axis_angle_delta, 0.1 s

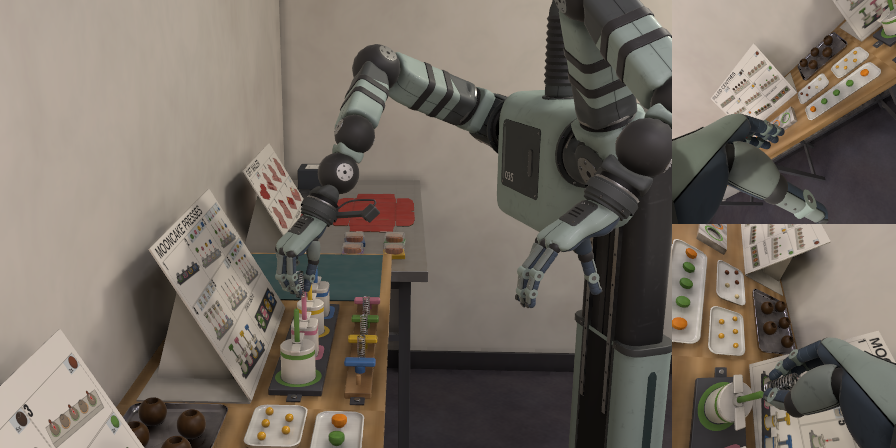R 552 68 165, 0 0 -100, 90 44 0, 8, tips 13 29 104, 20 50 105, 5 51 105, -8 35 48. L 307 471 273, 0 0 -100, -100 0 0, 81, tips 13 10 103, 18 -89 104, 3 -89 105, -11 -90 102. Base. Camera 805 1329 625, -23 -94 -26, -97 25 -2

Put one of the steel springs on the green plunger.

right position: 0.7 -0.5 -1.2; gripper: 0.0; thumb: 0.1 0.9 -0.3; index: -0.1 -0.5 -0.2; middle: 0.0 -0.5 -0.2; ring: 0.0 0.0 0.0
left rotation: 1.00 0.07 -0.01 0.1
base: 0.0 0.0 0.0
